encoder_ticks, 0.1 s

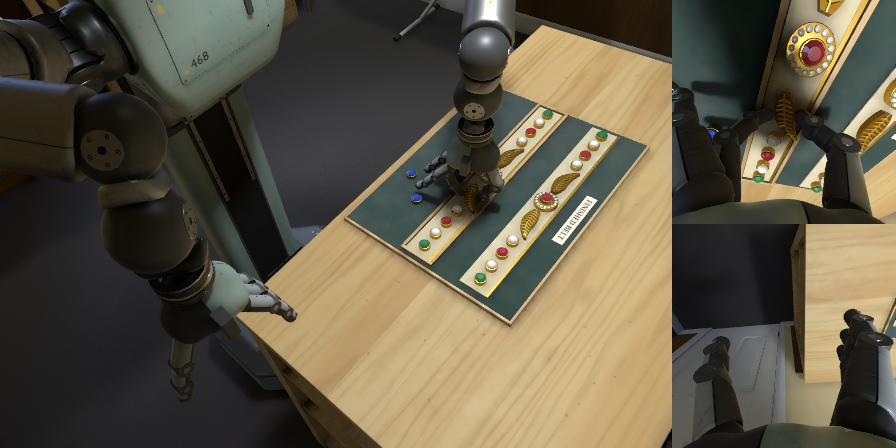R joints -39 135 41 106 -71 30 51, 510 -327 263, 0 0 -100, 0 100 0, 126, tips 0 -75 145, 23 74 147, 0 74 147, -23 74 147. L joints 95 40 -114 106 -69 -3 -10, 492 208 34, 0 0 -100, 96 26 0, 22, tips 0 21 145, 23 -97 134, 0 -19 146, -23 -97 134. Torso joints 724. Base. Camera 849 -377 822, -51 36 -78, 71 69 -15
1602,3588,2510,3256,1235,2385,2630,126,0,-75,145,23,74,147,0,74,147,-23,74,147,3123,2497,752,3253,1264,2018,1940,22,0,21,145,23,-97,134,0,-19,146,-23,-97,134,724,0,0,2048

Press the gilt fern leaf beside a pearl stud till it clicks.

1603,3588,2509,3256,1234,2385,2630,126,0,-75,145,23,74,147,0,74,147,-23,74,147,3129,2498,756,3256,1258,2023,1942,19,0,20,144,23,-97,134,0,-17,146,-23,-99,132,724,0,0,2048
